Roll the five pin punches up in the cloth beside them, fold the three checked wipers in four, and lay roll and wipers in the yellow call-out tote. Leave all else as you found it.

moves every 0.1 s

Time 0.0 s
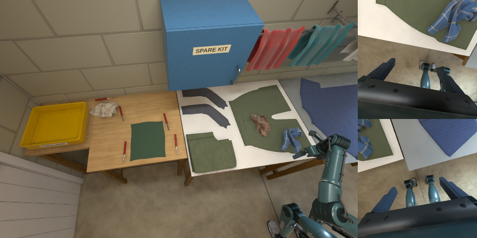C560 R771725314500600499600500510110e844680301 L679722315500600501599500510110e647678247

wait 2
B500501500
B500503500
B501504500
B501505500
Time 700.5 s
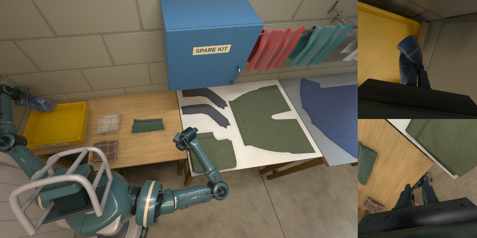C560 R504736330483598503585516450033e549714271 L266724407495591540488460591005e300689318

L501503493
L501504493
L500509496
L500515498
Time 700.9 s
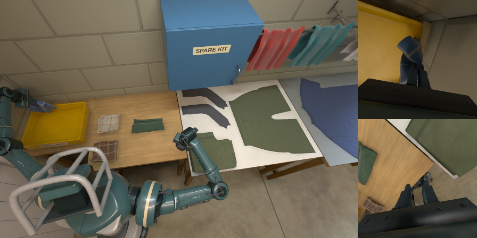C560 R504735330483598503585516450033e549714271 L266727404494591540488459591005e297691314

L500517500
L500517500e498503494
L500521498501500500500
L501524497502500500500
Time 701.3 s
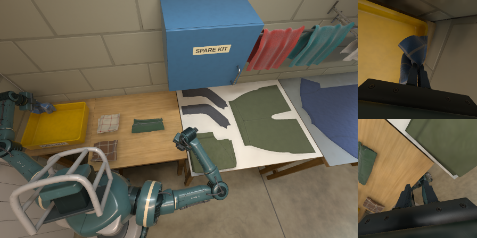C560 R504736330483598503585516450033e549714271 L266735404494591541488459590005e295693311

L501522494503500500500
L501518491
L502515487502500500500
L503514485502500500500
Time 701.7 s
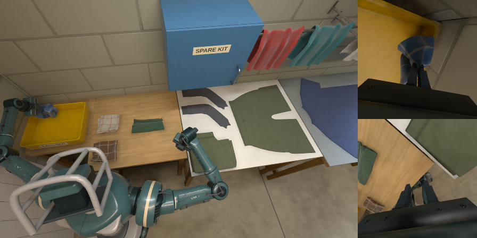C560 R504735330483598503585516450033e549714271 L267743400494590544488456589005e290697304

L502514482503500500500
L503513482
L503514481501500500500
L503514482
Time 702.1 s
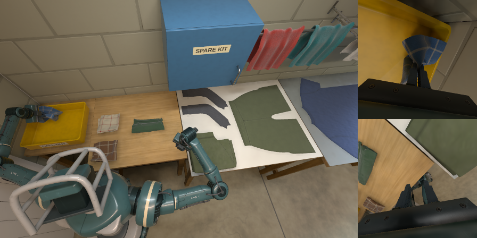C560 R504736330483598503585516450033e549714271 L268750392494588547488453587005e286701293

L503515482501500500500
L503516481502500500500
L502517482
L502517483
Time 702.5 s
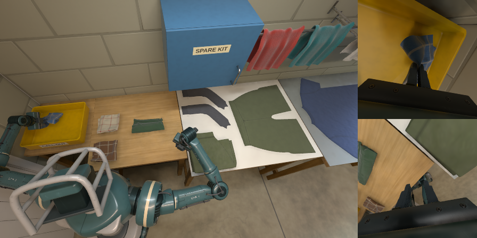C560 R504735330483598503585516450033e549714271 L269756384494587549488451586005e284704283

L503517485500500500500
L502516486501500500500
L502514488
L501513489
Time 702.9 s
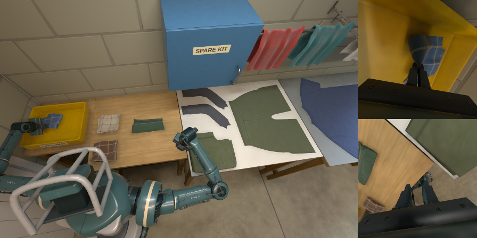C560 R504736330483598503585516450033e549714271 L270763379494587549488450586005e283706277

L501511491
L501509493
L501505497
hold
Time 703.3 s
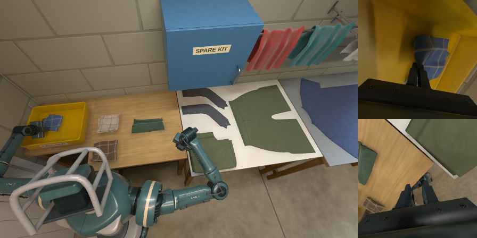C560 R504736330483598503585516450033e549714271 L270767375494587549488450586005e283706274

hold
L500500500
L500500500501499501508
L500499500
L500498501500500500514
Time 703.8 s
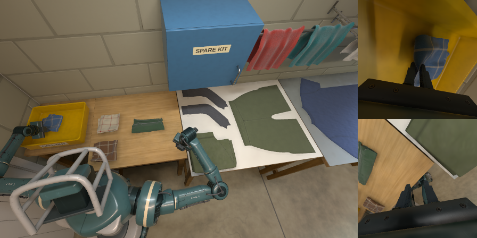C560 R504736330483598503585516450033e549714271 L270767375493586550488450586013e283706274

hold
L500498501500500500504
L500494498
L500490494
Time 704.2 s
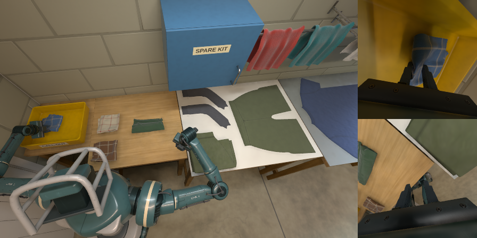C560 R504736330483598503585516450033e549714271 L270766376493586550488450586025e283706274

L501488492
L501486493
L502480492497500499500e501506495
L502473491494500499503e500504500
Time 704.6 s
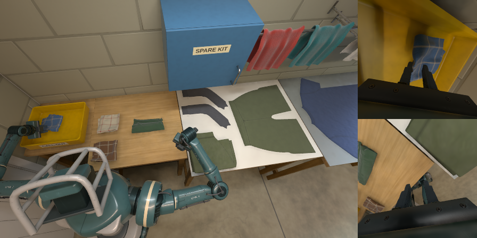C560 R504735330483598503585516450033e549714271 L271759372493587548488451586025e283708270

L505473495493501499500
L508479500491501499500
L509479504491500499500
L509479504491500499500
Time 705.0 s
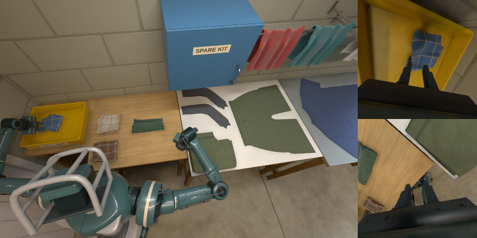C560 R504736330483598503585516450033e549714271 L274748371495593538488462592028e283706276

L509479503492500499500
L508480503492500499500
L505488502
hold
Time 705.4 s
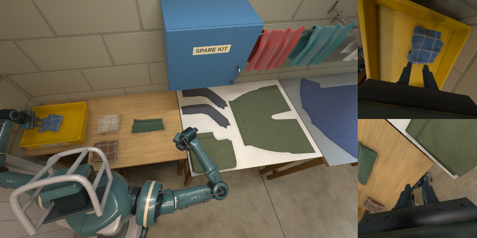C560 R504736330483598503585516450033e549714271 L277740372496596528487472595028e284703283

L500500499
hold
L502500501500501500504
L514499503498506501500
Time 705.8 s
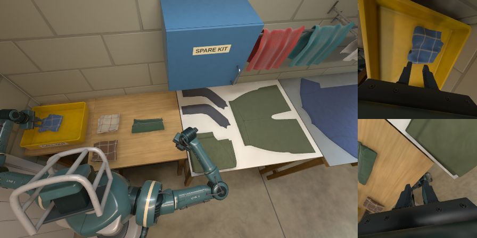C560 R504736330483598503585516450033e549714271 L277740372496596528488472595032e284703283

L528498504497512502503
L534497504497514503500
L534497504497514503500
L534497505496515502500
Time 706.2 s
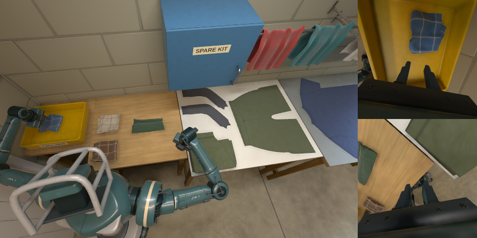C560 R504736330483598503585516450033e549714271 L291739374497597524507476597035e285702287

L534497505496515502505
L533497505497514503500
L533497504497514503500
L534497504497515502500
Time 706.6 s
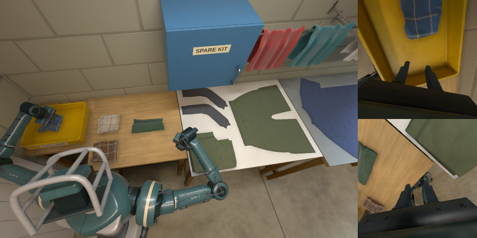C560 R504736330483599503585516450033e549714271 L304738376498598520527482594040e287700294

L534497505496515502505e507490517
L533497505496514502500
L534497505497515503500
L536501505497516502500
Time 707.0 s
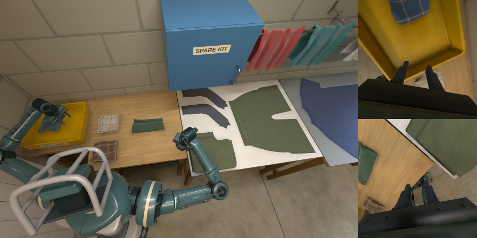C560 R504736330483598503585516450033e549714271 L321737378498599514551489585045e290696303

L536503506497516501503
L536503506497516500500
L537503505497516500500
L537504505497516500500
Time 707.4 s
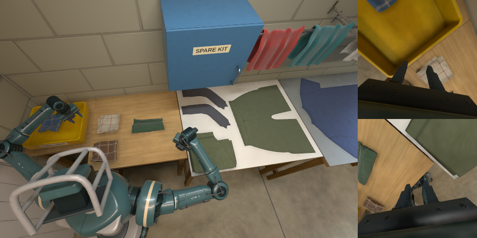C560 R504736330483599503585516450033e549714271 L337738380500599510570493571048e296694312

L538504506497516501503
L537504506497516501500e519491523
L538503506497516500500e521493524
L537502506497516500500e522495523
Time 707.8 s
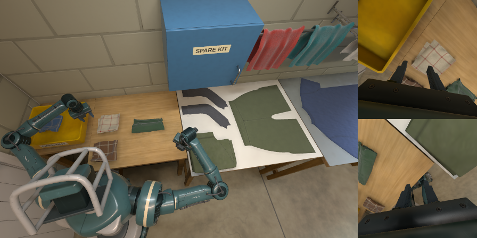C560 R504736330483599503585516450033e549714271 L352740382500600506584497554051e304691323

L537504505497517501503
L536504506497516501500
L536505506497516500500
L532510506498513500500
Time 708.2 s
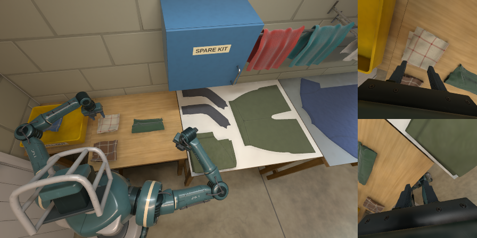C560 R504736330483599503585516450033e549714271 L369742384500600501595500532054e315690333

L528516506500510500500
L526520507500509500500
L526520507500509500500
L526519507500509500500
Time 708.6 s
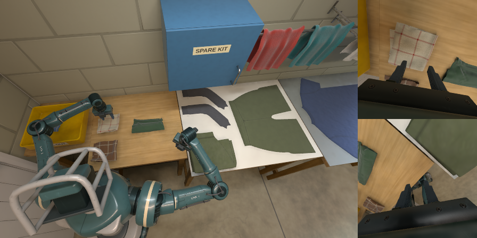C560 R504735330483599503585516450033e549714271 L381749387499600500599501516054e325693339

L524518506501508499500e520505511
L514511504501505499500
L505504501
L500500500
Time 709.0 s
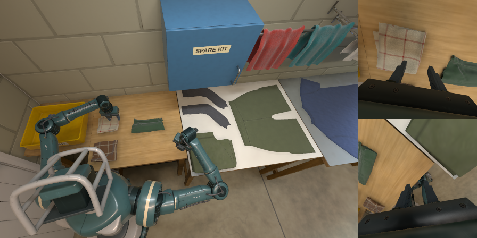C560 R504736330483598503585516450033e549714271 L389755389500600500600500506054e330695342

L500500500500500500500
hold
hold
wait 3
L496511500500500500505
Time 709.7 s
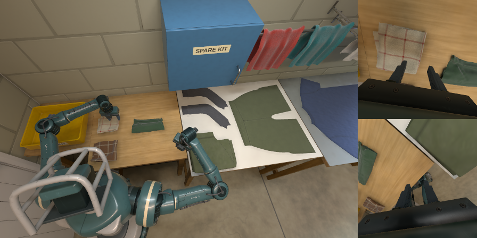C560 R504736330483598503585516450033e549714271 L389755389500600500600500506054e330695342

L493522500500500500510
L492526499
L494524499
L496519500
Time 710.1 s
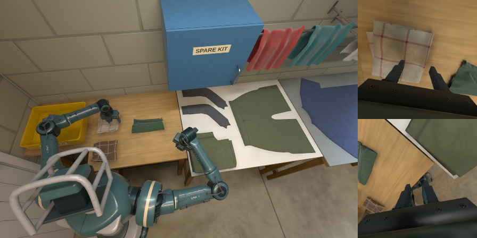C560 R504736330483598503585516450033e549714271 L386766389500600500600500506064e328700341

L499512500
L500508500
L500508500
L500508500
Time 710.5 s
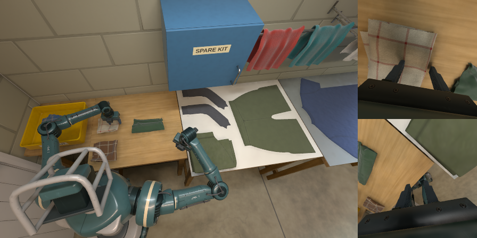C560 R504736330483598503585516450033e549714271 L386770389500600500600500506064e328702342

L500507500500500500495
L500504500
L499502500500500500493
hold
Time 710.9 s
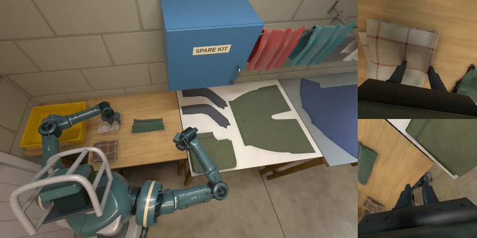C560 R504736330483598503585516450033e549714271 L386772389500600500600500506054e328703342

L498501500500500500494
hold
L498500500500500500495
hold
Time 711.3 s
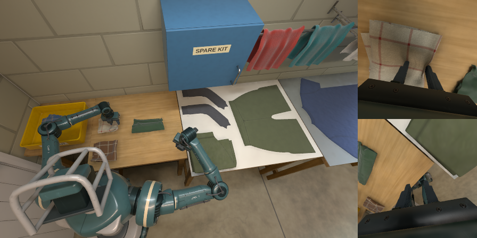C560 R504736330483598503585516450033e549714271 L385772389500600500600500506043e328703341

L499501500500500500495
L498501500
L498500499500500500494
hold
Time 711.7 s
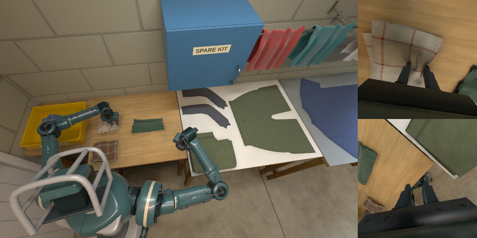C560 R504736330483598503585516450033e549714271 L384772388500600500600500506032e327703341

L499501500500500500495
L498501500
L498501500500500500495
hold
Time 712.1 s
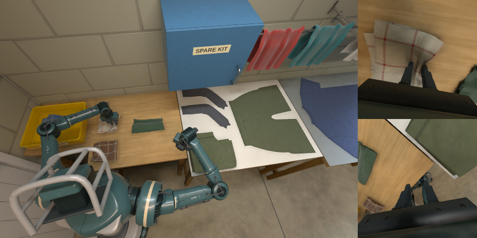C560 R504735330483598503585516450033e549714271 L384772388500600500600500506023e327703341

L499500500500500500495
L498500500
L498501500500500499494
hold
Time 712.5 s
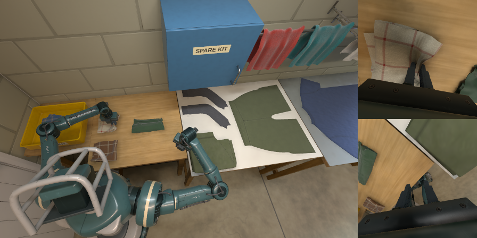C560 R504736330483598503585516450033e549714271 L383772388500600500600500506013e326703341

L499501500500500500496e499497500
L498501500
hold
hold
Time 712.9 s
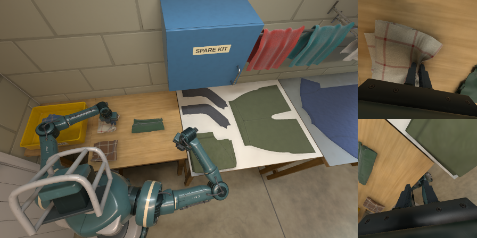C560 R504736330483598503585516450033e549714270 L383772388500600500600500506010e326702340

L499501500500500500495
L499501500500500500495
hold
hold
L498492500
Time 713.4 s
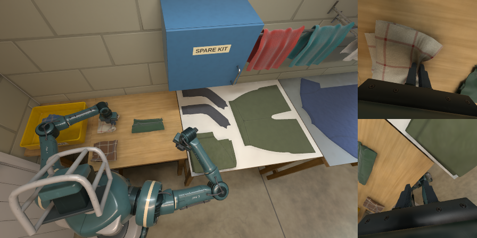C560 R504736330483598503585516450033e549714270 L383772388500600501600500506008e326702340

L496483500
L495479500
L496479499
L496479499
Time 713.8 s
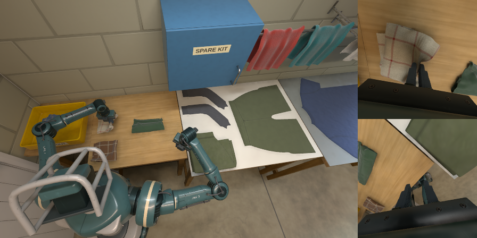C560 R504736330483598503585516450033e549714270 L381765388500600500600500506008e324699339

L496480500
L497488500
hold
hold
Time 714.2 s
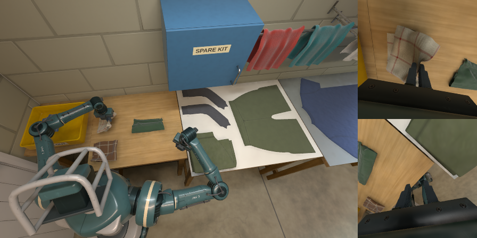C560 R504736330483598503585516450033e549714270 L380758388500600500600500506008e322697338

hold
hold
hold
L500500501
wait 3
